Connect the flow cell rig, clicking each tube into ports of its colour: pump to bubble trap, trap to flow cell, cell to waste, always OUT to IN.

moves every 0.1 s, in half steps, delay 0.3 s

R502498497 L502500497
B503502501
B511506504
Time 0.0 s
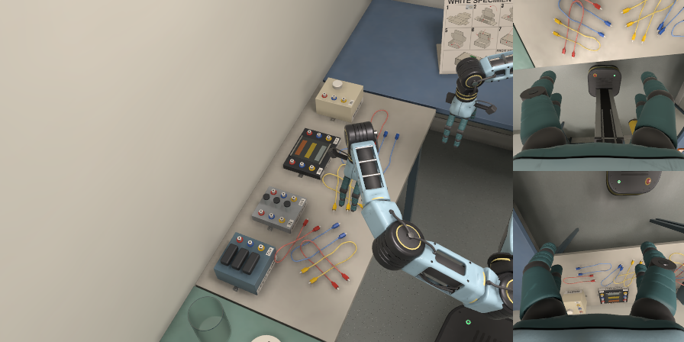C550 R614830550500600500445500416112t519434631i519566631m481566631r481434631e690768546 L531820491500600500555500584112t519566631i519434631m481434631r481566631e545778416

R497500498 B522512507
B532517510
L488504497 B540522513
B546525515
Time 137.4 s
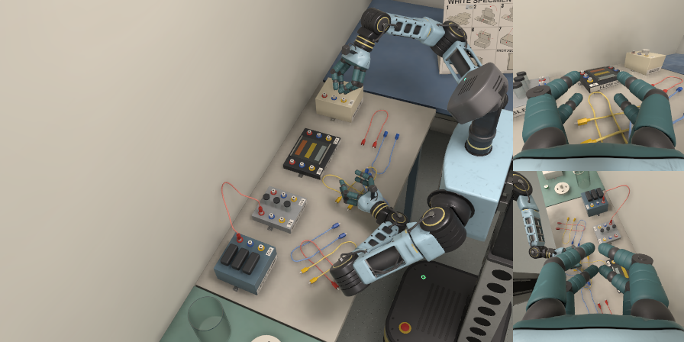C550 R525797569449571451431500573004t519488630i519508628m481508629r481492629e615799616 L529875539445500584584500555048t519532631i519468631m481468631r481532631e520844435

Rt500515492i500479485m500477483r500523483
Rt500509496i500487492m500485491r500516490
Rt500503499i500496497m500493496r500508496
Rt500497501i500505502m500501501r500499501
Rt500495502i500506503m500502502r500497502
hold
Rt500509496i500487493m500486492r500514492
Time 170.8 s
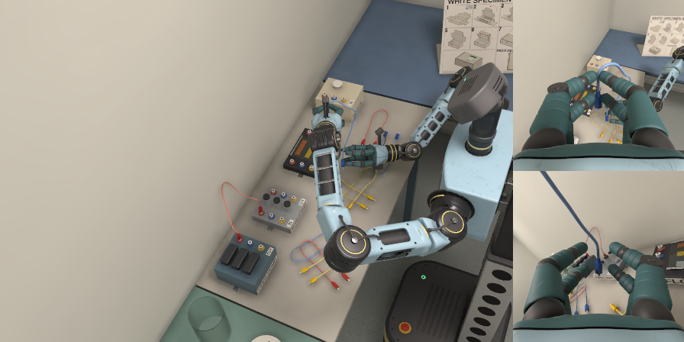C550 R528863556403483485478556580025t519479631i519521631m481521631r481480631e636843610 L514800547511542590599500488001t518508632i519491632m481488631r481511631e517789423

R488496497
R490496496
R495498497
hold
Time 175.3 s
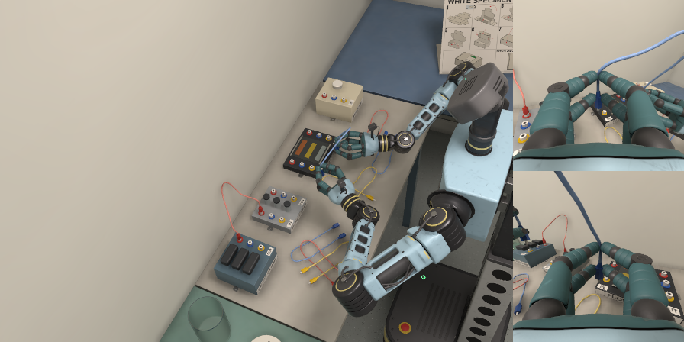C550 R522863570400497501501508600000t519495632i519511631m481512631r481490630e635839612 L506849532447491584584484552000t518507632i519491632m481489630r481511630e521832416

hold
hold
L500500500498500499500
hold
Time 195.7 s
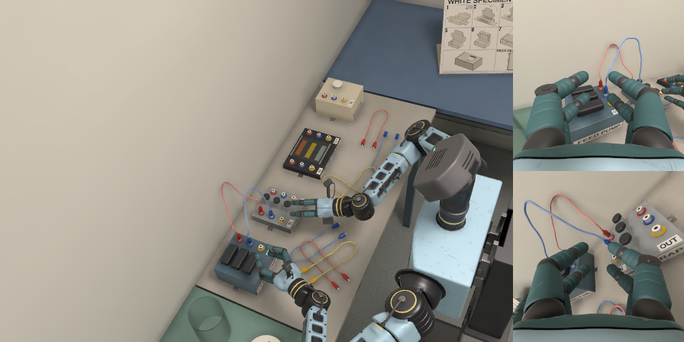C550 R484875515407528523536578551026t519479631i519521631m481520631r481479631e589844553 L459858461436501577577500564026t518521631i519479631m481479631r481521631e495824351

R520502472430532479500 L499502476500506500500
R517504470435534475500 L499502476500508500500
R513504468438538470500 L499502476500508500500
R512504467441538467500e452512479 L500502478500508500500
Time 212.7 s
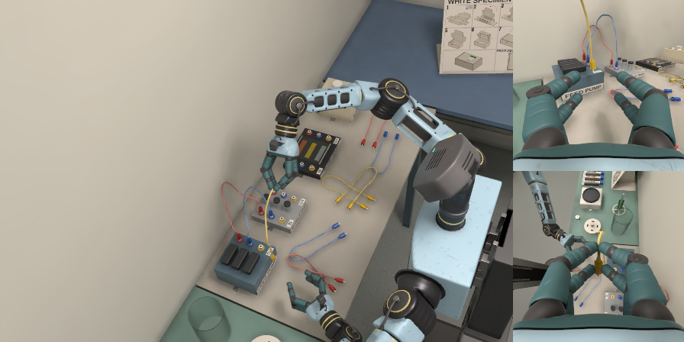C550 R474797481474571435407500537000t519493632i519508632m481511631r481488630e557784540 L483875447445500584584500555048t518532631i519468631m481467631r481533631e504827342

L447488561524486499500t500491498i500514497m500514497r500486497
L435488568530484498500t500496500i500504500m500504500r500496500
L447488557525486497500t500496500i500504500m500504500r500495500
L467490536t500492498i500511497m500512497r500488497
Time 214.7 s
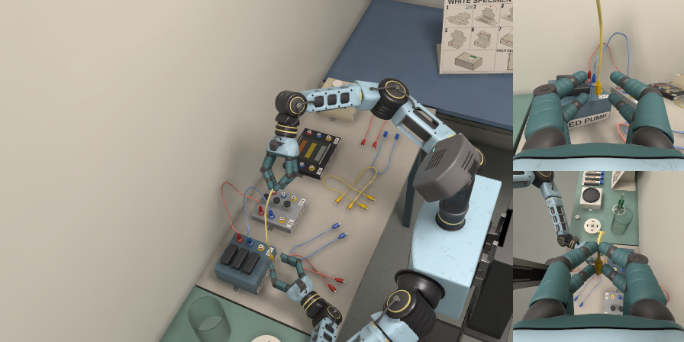C550 R474797481474571435407500537000t519493632i519508632m481511631r481488630e557784540 L467872463439483578579489560030t518523631i519477631m481477631r481523631e495837358

hold
L499498502
L502498501
hold
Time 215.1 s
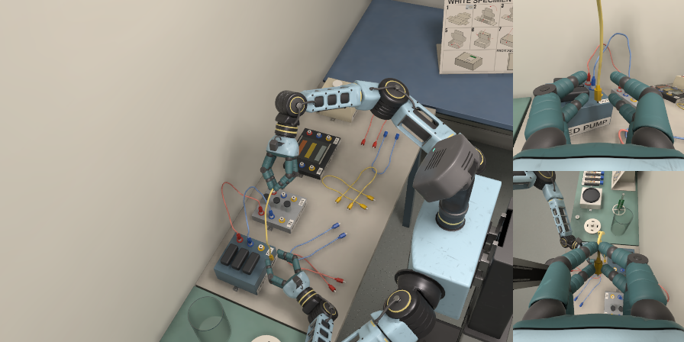C550 R474797481474571435407500537000t519493632i519508632m481511631r481488630e557784540 L465871466440482578580490560030t518523631i519477631m481477631r481523631e494837361

hold
L502498501497502501500t500497500i500505499m500505499r500495499
L500500500497506501500t500487496i500521493m500521493r500479493
L500500500497508501500t500494498i500510497m500510497r500490497
L497498501497508501500t500502501i500496501m500496501r500504501
L496496507m500489504r500510504
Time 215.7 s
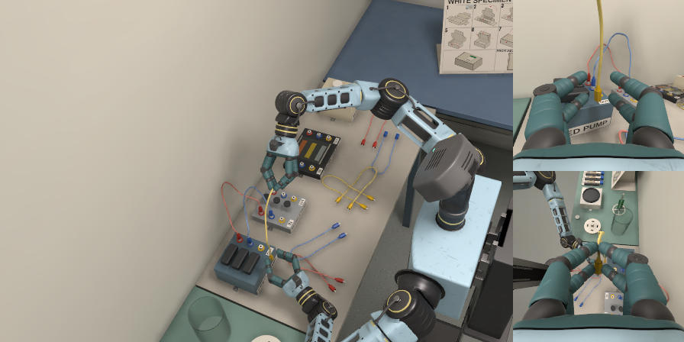C550 R474797481474571435407500537000t519493632i519508632m481511631r481488630e557784540 L465871466440482578580490559029t518523631i519478631m481478631r481523631e494837361

L491494513r500508503
L493496515
L495496511i500498501
L498498506
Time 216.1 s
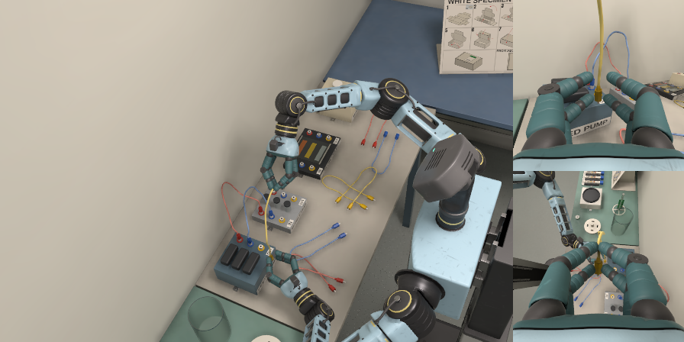C550 R474797481474571435407500537000t519493632i519508632m481511631r481488630e557784540 L464871466443483580582491557017t518518630i519485629m481485629r481515629e493836360

hold
hold
Lt500495500i500505500m500505500r500495500
hold
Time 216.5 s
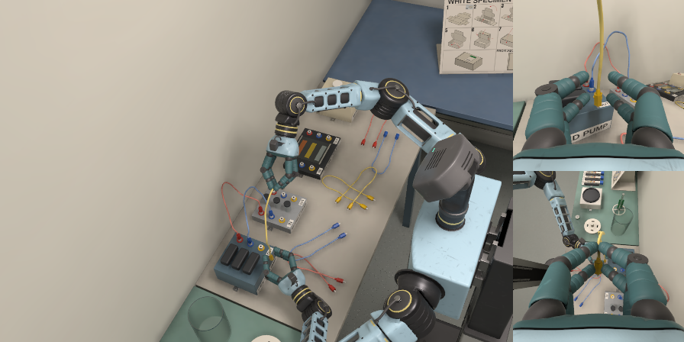C550 R474797481474571435407500537000t519493632i519508632m481511631r481488630e557784540 L463871469443483581582491556025t518520631i519479631m481479631r481520631e493836362

Lt500495500i500505500m500506500r500495500
Lt500495500i500505500m500506500r500495500
Lt500495500i500505500m500506500r500495500
Lt500495500i500505500m500506500r500495500
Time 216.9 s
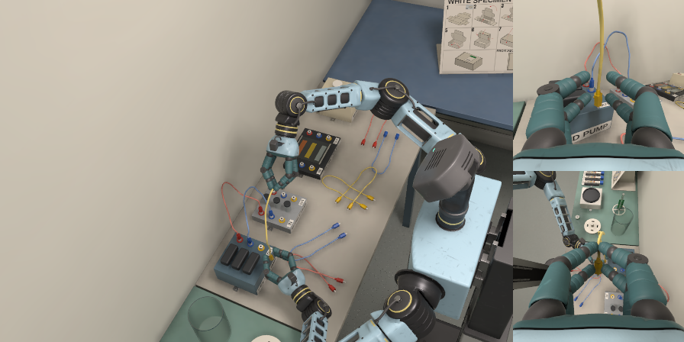C550 R474797481474571435407500537000t519493632i519508632m481511631r481488630e557784540 L463871469443483581582491556021t518518631i519481631m481481631r481518631e493836362

Lt500495500i500505500m500501500r500499500
Lt500495500i500505500r500500499
Lt500495500i500505500r500500499
Lt500495500i500506500
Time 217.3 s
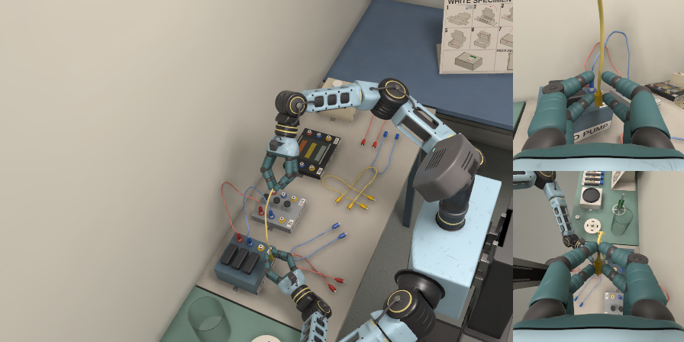C550 R474797481474571435407500537000t519493632i519508632m481511631r481488630e557784540 L463871469443483581582491556007t518511631i519488631m481487632r481513632e493836362

Lt500494499i500507499
Lt500497499i500506499
Lt500485492i500522488m500521490r500481492
Lt500473483i500538473m500537476r500465478
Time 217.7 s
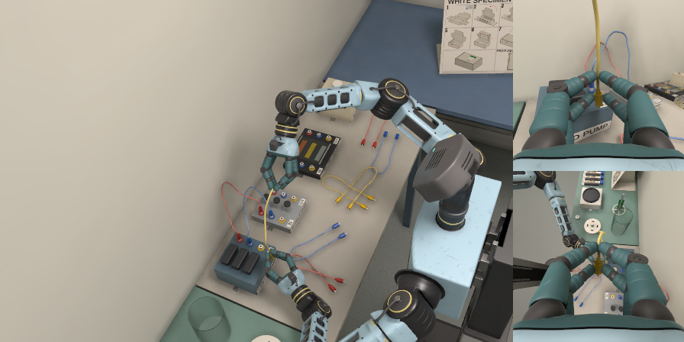C550 R474797481474571435407500537000t519493632i519508632m481511631r481488630e557784540 L463871469443484581582491556001t518508632i519490632m481487632r481514631e493836362

Lt500465474i500546457m500545462r500456464
Li500546458
Lm500543463
hold
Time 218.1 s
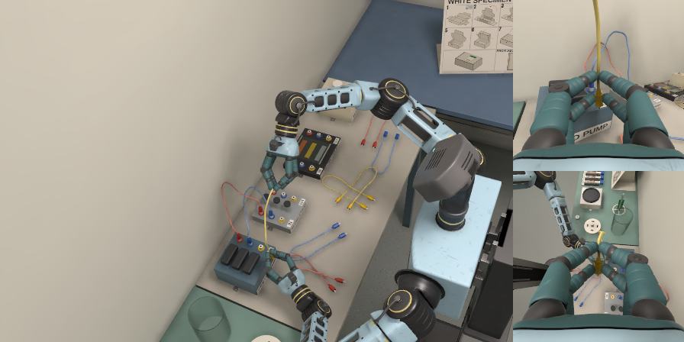C550 R474797481474571435407500537000t519493632i519508632m481511631r481488630e557784540 L463871469443484581582491556000t519507632i519491632m481490631r481512631e493836362

hold
R512508510491506506500t500524486i500467478m500470482r500530483e525506528 L501494503
R521518523484514511500t500533476i500456462m500458467r500542468e548524554 L501490506
R534530536470526517500t500534474i500455459m500457464r500543465e579546584 L501484510
R542536546458536518500e605564593 L501482513497496501500
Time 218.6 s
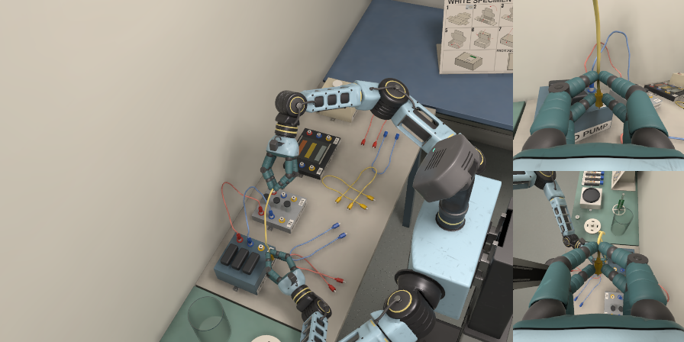C550 R474797481474571435407500537000t519493632i519507632m481511630r481488630e557784540 L463871469443484581582491556000t519507632i519492632m481490631r481511630e493836362

R543542549448542519500 L499480513497492501500
R539546546444548517500 L499480513497490501500
R531550541442550513500t499533475 L500480512497490501500
R524552537440550509500 L500480512496488500500
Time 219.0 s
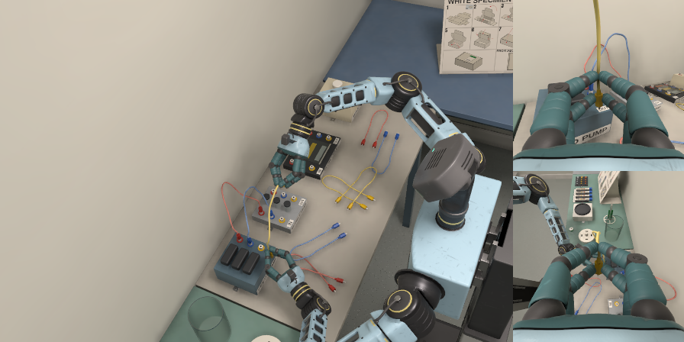C550 R479801487457555429415500552000t519494632i519506631m481511630r481489630e569789552 L462869470442484580582491557000t519507632i519492632m481490631r481511630e492835362

R516554534439550506500 L501482510496488500500
R512556534438550503500 L500482512496486500500
R508562531440550505500 L500480512494486501500
R505566529443550504500 L499480513493484500500
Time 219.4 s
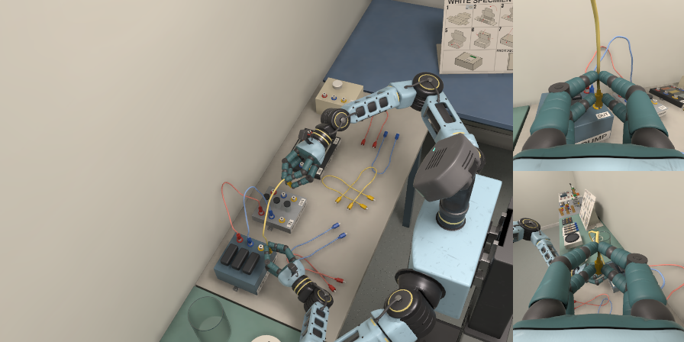C550 R482808494435530430430512570000t519494632i519506631m481511630r481489630e588802562 L462866472438486577578493562000t519507632i519492632m481490631r481511630e492835364

R503570528449550505500e517554499 L498478515493482500500
R501576529458552506500e502556497 L496478517491480499500
R498586529479554508500e483550494 L496480521491476499500
R494596527501556506500 L491482525489474498500
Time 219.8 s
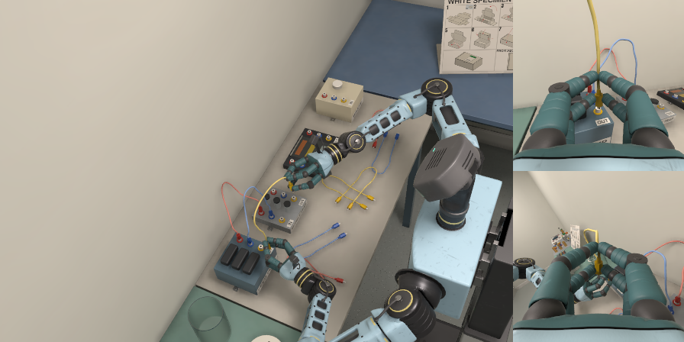C550 R483820500414504448454541579000t519494632i519506631m481511630r481489630e598810564 L461862475431488571572495569000t519507632i519492632m481490631r481511630e491836366

R491598525529550502500 L489488529488472500500
R486598522550544496500 L483496530488472500500
R484594518566536490500 L483506527489474498500
R483594515569534485500 L482512524491478499500
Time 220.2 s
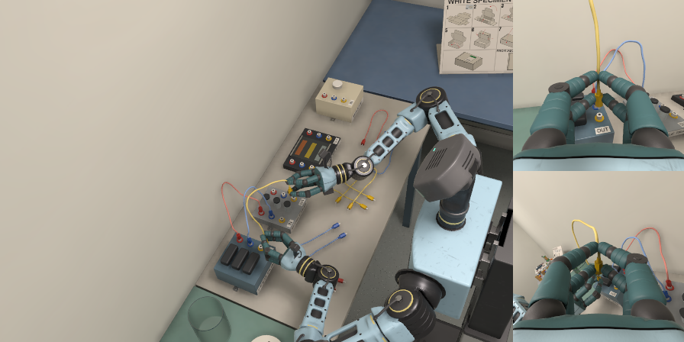C550 R482834506403495477478549585000t519494632i519506631m481511630r481489630e596818563 L460859478422493562562499578000t519507632i519492632m481490631r481511630e490838372

R479600518560540481500 L483518523493482500500
R477606521544550483500 L484522521493486500500
R480604520524558492500 L488524516
R484592518508564503500 L492524509498496499500
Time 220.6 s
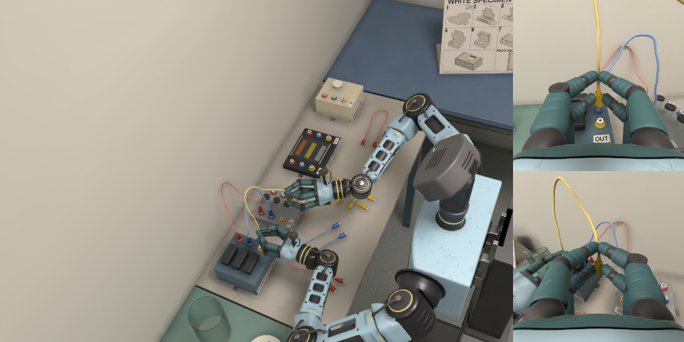C550 R480849509400503496497520598000t519494632i519506631m481510630r481489630e587822561 L456860482414496551551503586000t519507632i519492632m481490631r481511630e489841382

R491566511505554510500 L496520502
R495542504507540512500 L501514498
R500522500507524507500
L503502499
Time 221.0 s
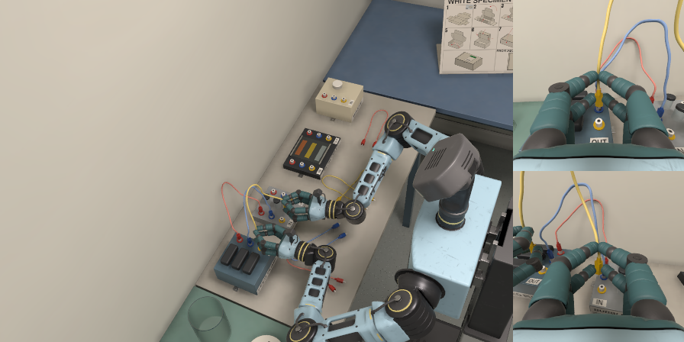C550 R476867514404508528528501596000t519494632i519506631m481510630r481489630e573832553 L454864486411498546546506589000t519507632i519492632m481490631r481511630e490843388

hold
hold
hold
hold
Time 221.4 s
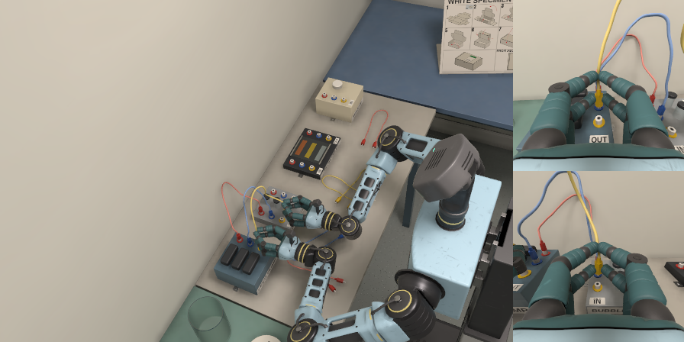C550 R475872515411502545545500589000t519494631i519506631m481510630r481489630e567839546 L454866485411498546545506589000t519507632i519492632m481490631r481511630e490844389

hold
R501498498 L502498497
L500498496
R500498496
hold
R501498498
hold
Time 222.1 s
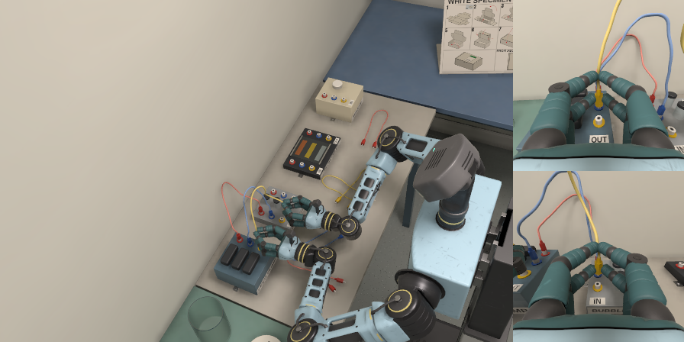C550 R475872515411502545545500589000t519494631i519506631m481510630r481489630e567840545 L454866485411498546546506589000t519507632i519492632m481490631r481511630e490844389

hold
L501510498
L501520498
L501526498
L501524498502498501500
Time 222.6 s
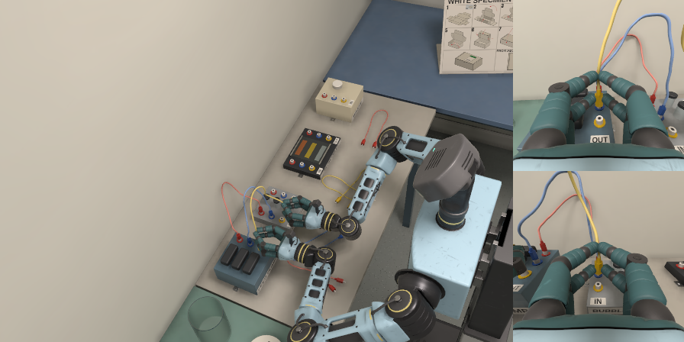C550 R475872515411502545545500589000t519494631i519506631m481510630r481489630e566840545 L453866485411498546546506589000t519507632i519492632m481490631r481511630e490844388

L501522498
L503518499i500545459
L503512499500500500500
L503508499
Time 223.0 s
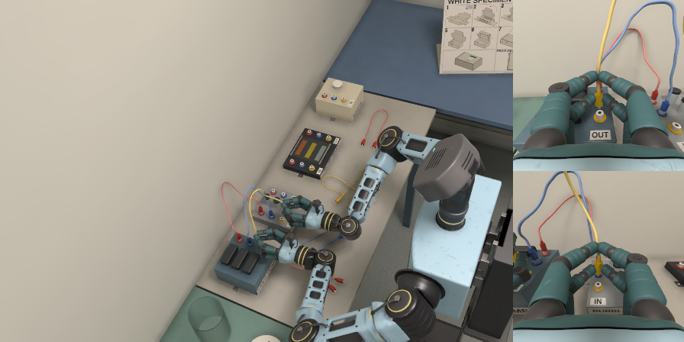C550 R475872515411502545545500589000t519494631i519506631m481510630r481489630e566840545 L453871485411497545545505589000t519507632i519492632m481490631r481511630e491845389

L503506499499500497500e498494503
L504504498498500496500
L504504498497500493500
L505506496495500492500
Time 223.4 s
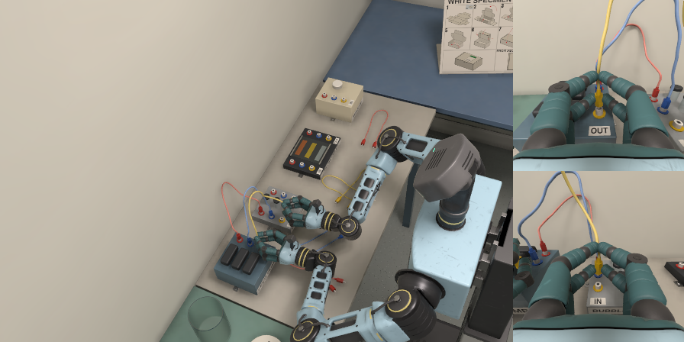C550 R475872515411502545545500589000t519494631i519506631m481510630r481489630e566840545 L453873485411497545545505589000t519507632i519492632m481490631r481511630e492846390

L504508498
L502512497
L501518498
L501524498
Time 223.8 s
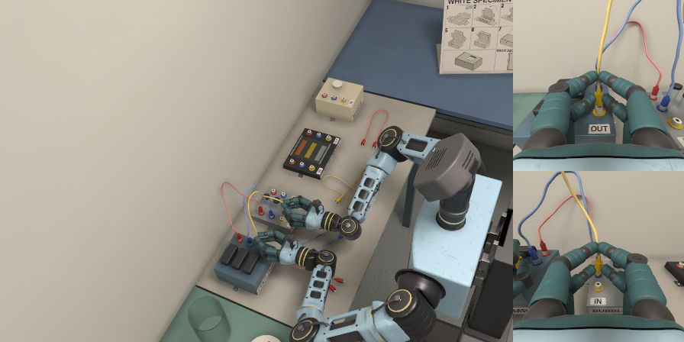C550 R475872515411502545545500589000t519494631i519506631m481510630r481489630e566840545 L454873485411500545545505589000t519507632i519492632m481490631r481511630e491845390

L502528497
L502528497
L502528497
hold
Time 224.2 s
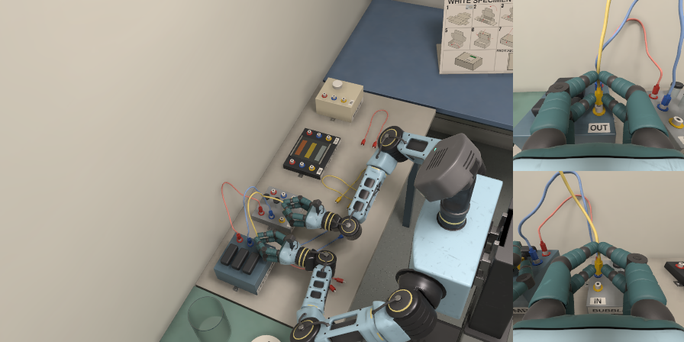C550 R475872515411502545545500589000t519494631i519506631m481510630r481489630e566839545 L453874485411500545545505589000t519507632i519492632m481490631r481511630e491845390

hold
hold
hold
hold
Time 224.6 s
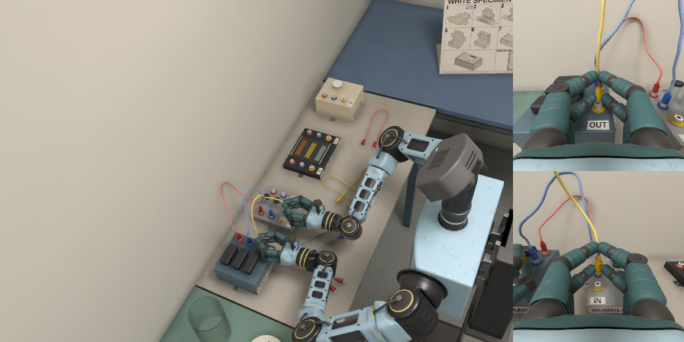C550 R476872515411502545545500589000t519494631i519506631m481510630r481489630e566840545 L454875485410500544544505589000t519507632i519492632m481490631r481511630e492846391

L500524496
hold
L502528494
hold
L500528496
L500528496
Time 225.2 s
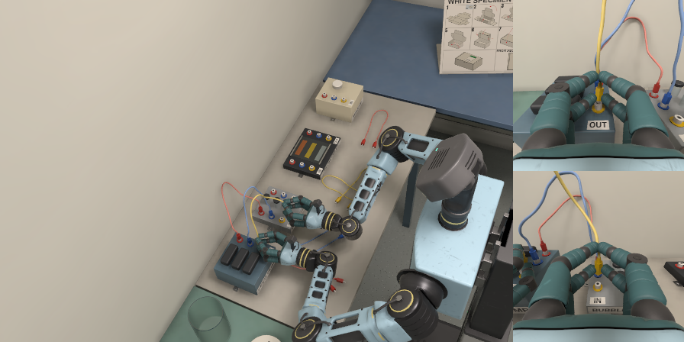C550 R476872515411502545545500589000t519494631i519506631m481510630r481489630e566840545 L454875485410499544544505590000t519507632i519492632m481490631r481511630e492846391

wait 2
L502514497
L501502498t500467476i500544460m500543464r500458466
L501498498t500476484i500535473m500534476r500466477
Lt500495494i500512491m500512492r500487493
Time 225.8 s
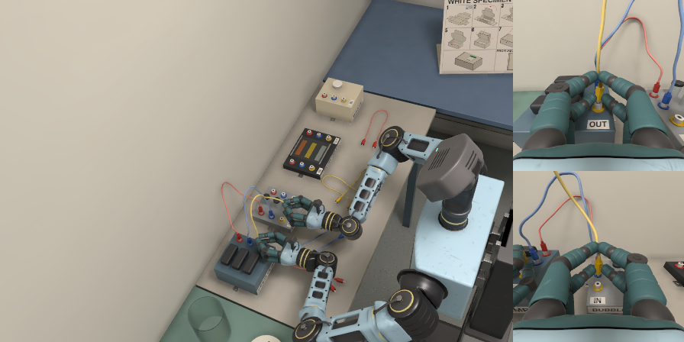C550 R476872515411501545545500589000t519494631i519506631m481510630r481489630e566840545 L454875485410499544544505590000t519507632i519492632m481490631r481511630e492847391

Lt500509499i500493499m500494500r500504500
Lt500510500i500489500m500492500r500507501
Lt500511501i500488501m500491501r500507501
Lt500506501i500493501m500491501
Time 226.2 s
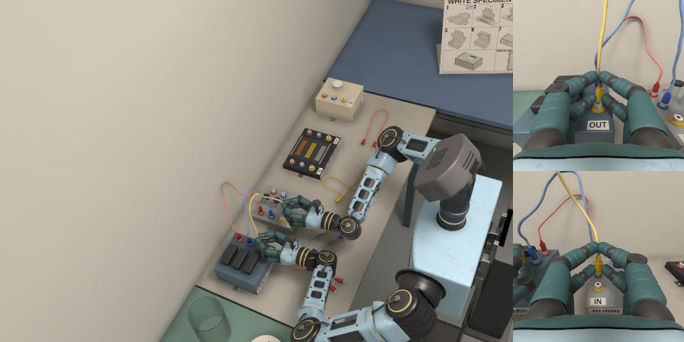C550 R475872515411502545545500589000t519494631i519506631m481510630r481489630e566840545 L454875485410501544544505589000t519508632i519492632m481490631r481512630e492846391

Lt500501500i500498500m500491501r500501500
L499500494m500490502
Lt500498500m500490502
Lm500490502
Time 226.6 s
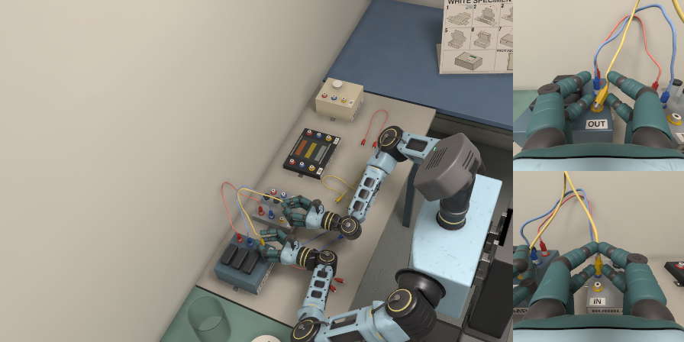C550 R475872515411502545545500589000t519494631i519506631m481510630r481489630e566839545 L454875486411502545545505589022t519520631i519482631m481487630r481519631e492846390

Lm500489502
Lm500489503
Lm500488503
hold
